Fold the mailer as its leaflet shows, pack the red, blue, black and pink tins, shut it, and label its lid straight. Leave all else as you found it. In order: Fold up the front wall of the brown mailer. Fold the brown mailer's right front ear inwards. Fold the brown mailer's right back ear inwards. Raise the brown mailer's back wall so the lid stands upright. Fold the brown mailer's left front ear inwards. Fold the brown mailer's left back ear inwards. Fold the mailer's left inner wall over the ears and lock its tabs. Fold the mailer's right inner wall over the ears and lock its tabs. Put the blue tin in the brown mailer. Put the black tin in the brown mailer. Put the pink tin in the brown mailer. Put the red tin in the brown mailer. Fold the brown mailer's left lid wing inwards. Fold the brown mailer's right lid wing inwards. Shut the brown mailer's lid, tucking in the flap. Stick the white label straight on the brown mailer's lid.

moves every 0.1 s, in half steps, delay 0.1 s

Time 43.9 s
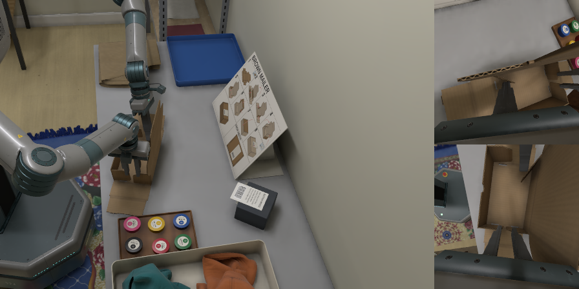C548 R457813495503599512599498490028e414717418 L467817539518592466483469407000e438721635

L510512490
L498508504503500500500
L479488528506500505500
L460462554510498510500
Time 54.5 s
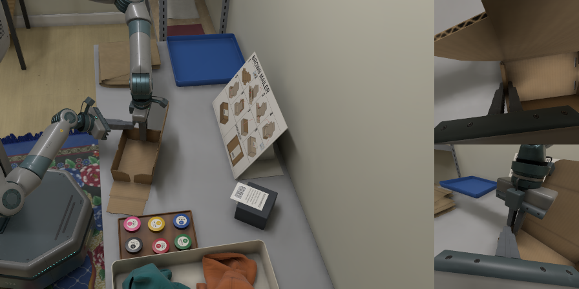C548 R450808547576548544550500414000e371779438 L460822547500600500491500400011e444717620

hold
hold
R494542495 L501502502
R498520497
R499502496e540482503
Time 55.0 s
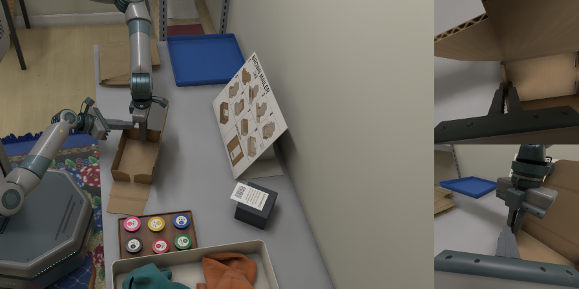C548 R450808547576547544550500414000e371779438 L460822547500600500491500400011e444717620

R500488497e541480502 L501502502500500500503
R502484499
L497500502500500500494
R496492501
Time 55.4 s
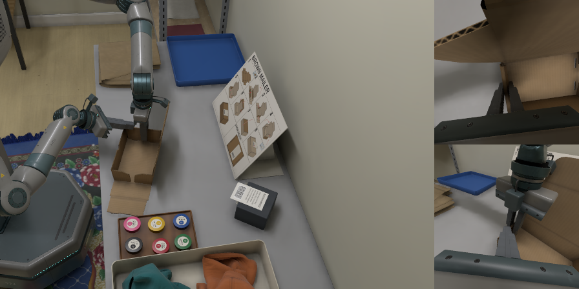C548 R451807547573553542550500413000e375777438 L461822547500600500491500400014e444717621

hold
L497502500
hold
R500508500
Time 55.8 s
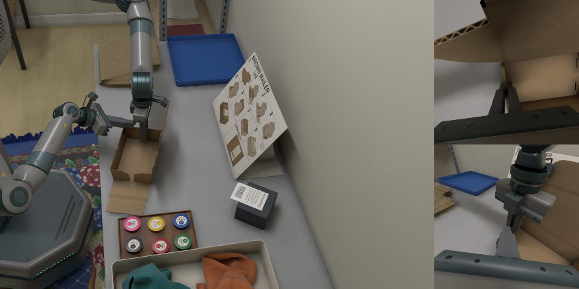C548 R451805547573554542550500413000e376776438 L461822547500600500491500400009e444716621

R498514501
R498524501
R494532499
R492544496
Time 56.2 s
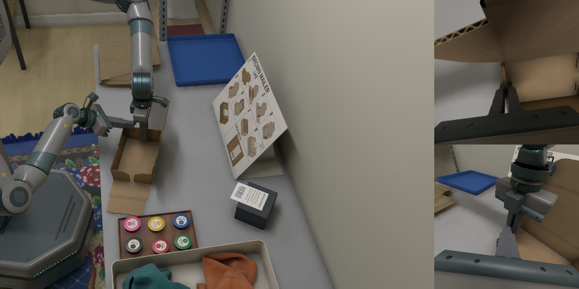C548 R451807547573554542550500413000e376777438 L461822547500600500491500400009e444716621

R490556493
R490558493
hold
R491556494494502509500
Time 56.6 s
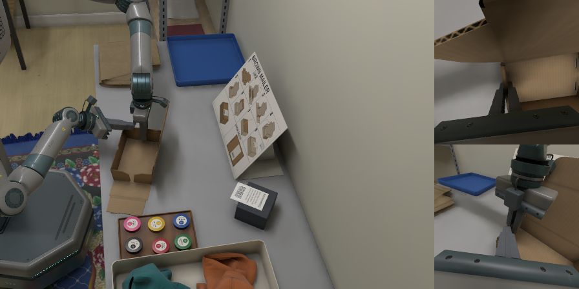C548 R451808547575550543550500414000e372778438 L461822547500600500491500400009e444717620

L499500498500500500504
hold
hold
hold
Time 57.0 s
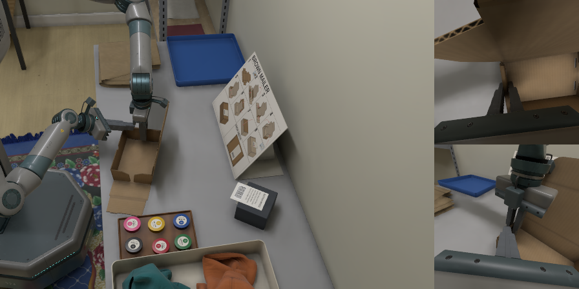C548 R451808547576549544550500413000e371779438 L461822547500600500491500400013e444717620

hold
L501502502498500501497
hold
R489552496
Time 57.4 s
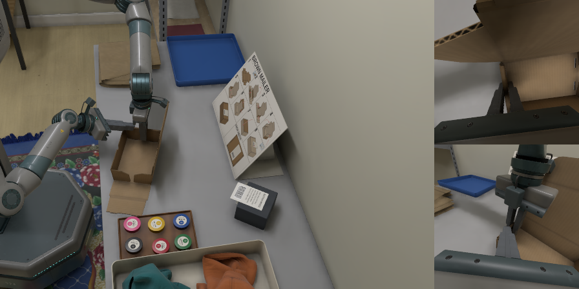C548 R451809547576549543550500413000e371779438 L461822547500600500491500400012e444717620

hold
hold
hold
hold
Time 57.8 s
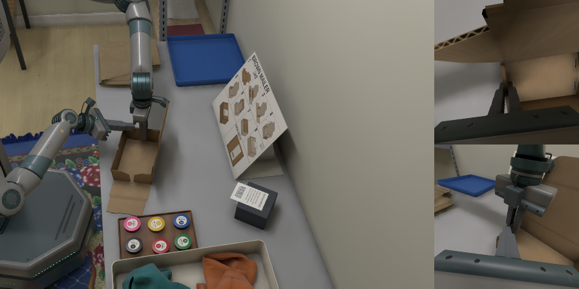C548 R451809547576549543550500413000e371779438 L461822547500600500491500400010e444717620

R490558497e514494502
R490562497
R490564497
hold
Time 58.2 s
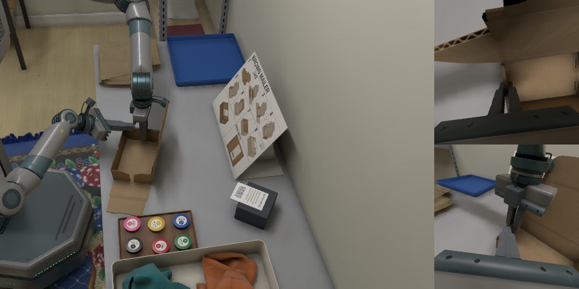C548 R451809547576548543550500413000e371779438 L461822547500600500491500400010e444717620

hold
hold
R490566497
R489570496
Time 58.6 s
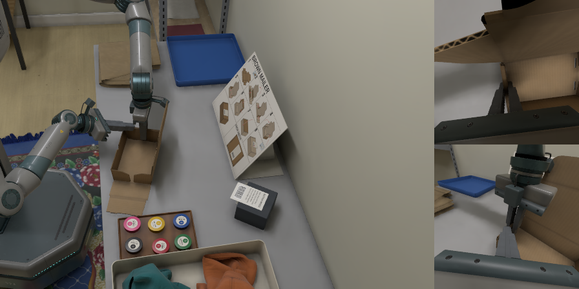C548 R451809547576548544550500413000e371779438 L461822547500600500491500400010e444717620

hold
hold
hold
hold
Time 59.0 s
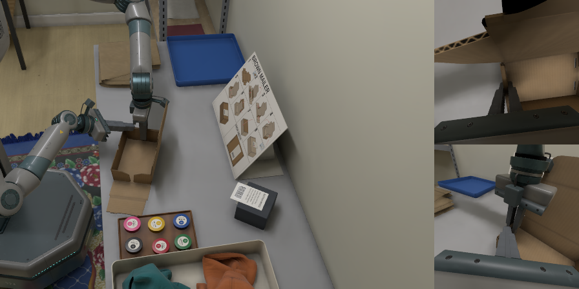C548 R451809547577547544549501413000e370779438 L461822547500600500491500400010e444717620

hold
L500502500500500500503
hold
L500504500500500500495
